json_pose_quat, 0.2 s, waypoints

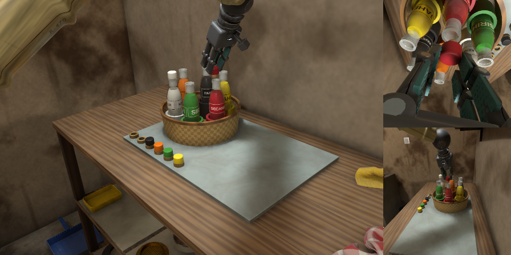R 931 -35 271, 9 49 -87, -98 19 0, 28. Camera 141 -732 581, 62 64 -45, 69 -72 -6
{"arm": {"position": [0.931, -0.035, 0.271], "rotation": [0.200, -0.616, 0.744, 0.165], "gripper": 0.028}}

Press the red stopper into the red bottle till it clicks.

{"arm": {"position": [0.934, -0.037, 0.270], "rotation": [0.202, -0.615, 0.745, 0.163], "gripper": 0.000}}
